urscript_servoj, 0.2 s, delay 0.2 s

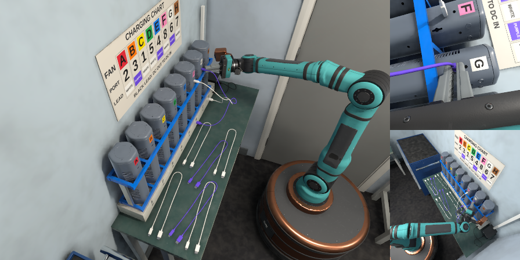R joints 15 -1 110 102 59 -23, 782 4 1095, 74 67 0, 0 0 100, 7. Camera 308 947 1833, 33 -57 -75, -87 -50 0
servoj([0.2574, -0.0104, 1.9164, 1.7852, 1.0294, -0.3949])
rq_move(239)

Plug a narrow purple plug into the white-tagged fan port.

servoj([0.2570, -0.0122, 1.9176, 1.7831, 1.0262, -0.3919])
rq_move(195)
